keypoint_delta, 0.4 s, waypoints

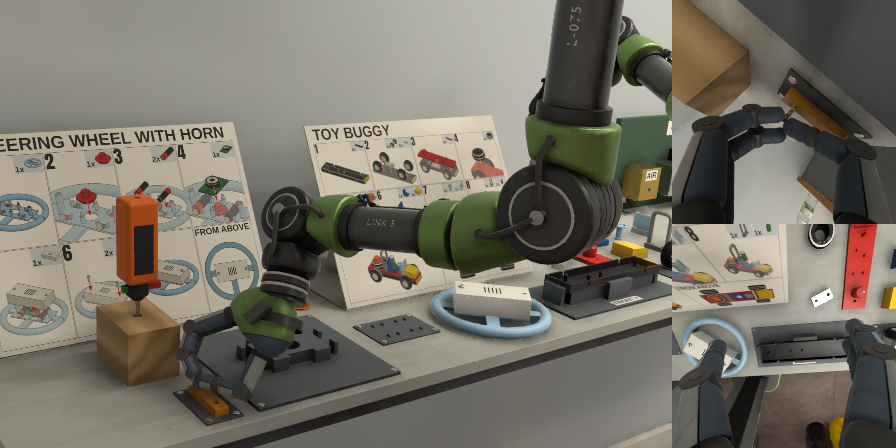R 406 331 1513, -9 99 12, 81 0 59, 126, tips 0 -75 146, 12 74 147, -12 74 147. L -142 502 988, -73 64 -23, 64 53 -56, 0, tips 0 8 129, 12 -8 131, -12 -5 129. Base. Camera 524, 2 28 96, 100 -7 0

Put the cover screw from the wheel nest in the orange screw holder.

R500500500501500500501500500 L504499501503503498497498503t500498499i500506496m500500500
